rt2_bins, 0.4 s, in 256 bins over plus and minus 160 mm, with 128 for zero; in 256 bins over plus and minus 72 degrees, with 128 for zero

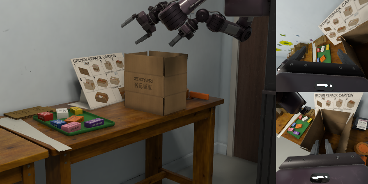R 422 52 354, 67 27 -69, 29 -95 -10, 20. L 587 188 408, 78 28 -56, -28 -64 -72, 110. Base. Camera -505 1778 520, 54 -82 -21, -84 -55 0

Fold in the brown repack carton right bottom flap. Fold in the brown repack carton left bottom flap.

0 90 147 119 127 133 140 209 129 105 124 159 161 102 0 128 128 128
